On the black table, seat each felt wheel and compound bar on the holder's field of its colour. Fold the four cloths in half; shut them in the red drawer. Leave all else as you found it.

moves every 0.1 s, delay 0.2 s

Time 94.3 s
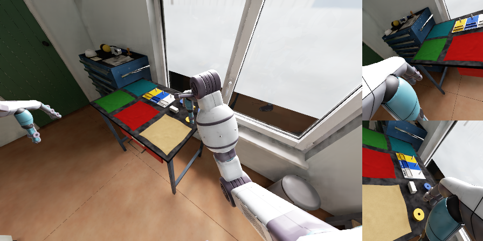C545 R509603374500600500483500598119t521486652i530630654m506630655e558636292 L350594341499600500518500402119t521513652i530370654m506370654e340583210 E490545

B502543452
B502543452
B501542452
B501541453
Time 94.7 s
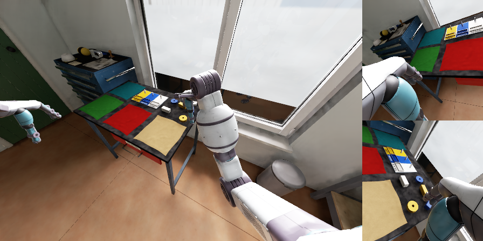C545 R509603374500600500483500598119t521486652i530630654m506630655e558636292 L350594341499600500518500402119t521513652i530370654m506370654e340583210 E490545

B502541454
B502540454
B502539455
B501538456
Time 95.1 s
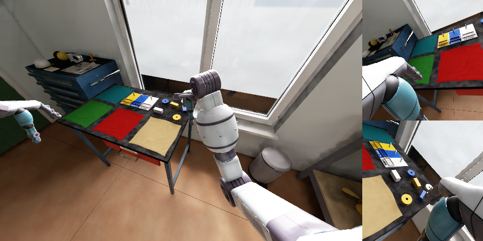C545 R508603374500600500483500598119t521486652i530630654m506630655e558636292 L350594341499600500518500402119t521513652i530370654m506370654e340583210 E490545

B501537458
B501536459
B502535460
B501534461
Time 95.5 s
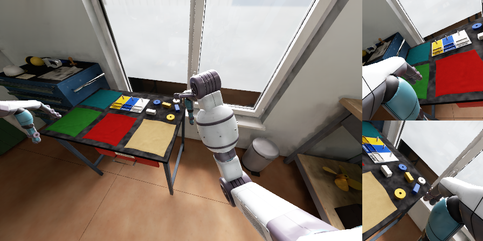C545 R509603374500600500483500598119t521486652i530630654m506630655e558636292 L350594341499600500518500402119t521513652i530370654m506370654e340583210 E490545

B501533463
B501532465
B501530466
B501528467
